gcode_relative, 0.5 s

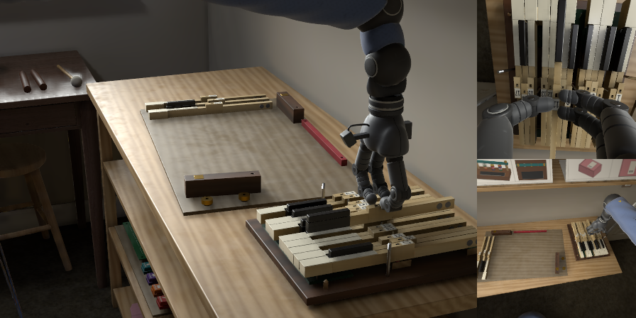R 846 -734 100, 3 0 -100, 2 100 0, 5, tips 0 -15 159, 15 13 160, -15 13 161. Base. Camera 173 -1884 714, 30 88 -37, 94 -33 -1

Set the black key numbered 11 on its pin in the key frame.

G91 G1 X11.2 Y-0.1 Z-1.1 A-0.2 B-0.1 C0.1 S0.0
